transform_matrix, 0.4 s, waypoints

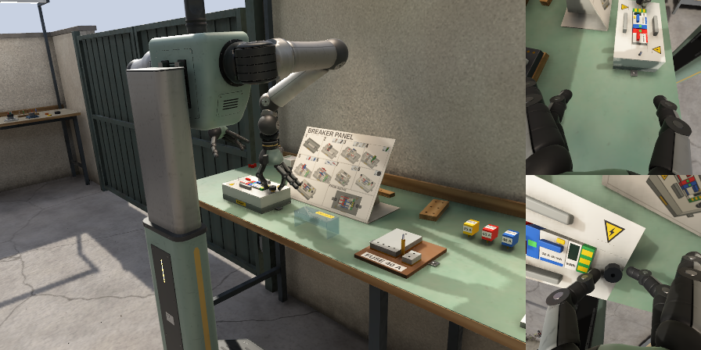R 306 -26 88, 0 -1 -100, 39 -92 1, 37, tips 0 -28 145, 23 98 133, 0 27 147, -23 102 129. L 399 337 154, -2 -69 -73, -100 5 -2, 123, tips 0 71 145, 23 -103 129, 0 -70 147, -23 -102 129. Base. Camera -753 -1122 603, 65 70 -29, 72 -69 -6
right matrix: 0.922 0.386 -0.002 0.306 0.386 -0.922 -0.009 -0.026 -0.005 0.008 -1.000 0.088; gripper: 0.037; thumb: 0.000 -0.028 0.145; index: 0.023 0.098 0.133; middle: 0.000 0.027 0.147; ring: -0.023 0.102 0.129
left matrix: -0.048 -0.999 -0.023 0.399 -0.726 0.050 -0.686 0.337 0.686 -0.017 -0.728 0.154; gripper: 0.123; thumb: 0.000 0.071 0.145; index: 0.023 -0.103 0.129; middle: 0.000 -0.070 0.147; ring: -0.023 -0.102 0.129
base: 0.000 0.000 0.000

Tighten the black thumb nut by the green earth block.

right matrix: 0.407 0.913 -0.002 0.306 0.913 -0.407 -0.009 -0.027 -0.009 0.002 -1.000 0.089; gripper: 0.027; thumb: 0.000 -0.023 0.145; index: 0.023 0.102 0.129; middle: 0.000 0.022 0.147; ring: -0.023 0.102 0.130
left matrix: -0.051 -0.998 -0.031 0.399 -0.727 0.058 -0.684 0.337 0.685 -0.012 -0.729 0.153; gripper: 0.124; thumb: 0.000 0.072 0.146; index: 0.023 -0.102 0.129; middle: 0.000 -0.069 0.147
base: 0.000 0.001 0.000
